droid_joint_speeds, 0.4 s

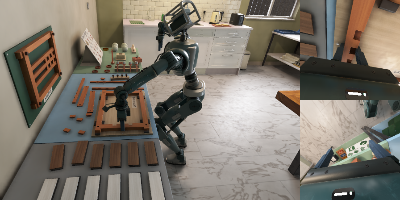R joints 109 100 -76 133 -69 115 -142, 242 -388 187, 0 0 -100, 0 100 0, 110. L joints -5 112 -38 72 129 -62 163, 281 689 28, -2 0 -100, 32 -95 0, 35. Torso joints 253. Base. Camera -7 1519 712, 14 -85 -50, -98 -19 5

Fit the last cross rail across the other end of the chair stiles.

[0.00, 0.00, 0.00, 0.00, 0.00, 0.00, 0.00, 0.00, 0.00, 0.00, 0.00, 0.00, 0.00, 0.01, 0.00, 0.59, 0.000, 0.000, 0.000, 0.000]
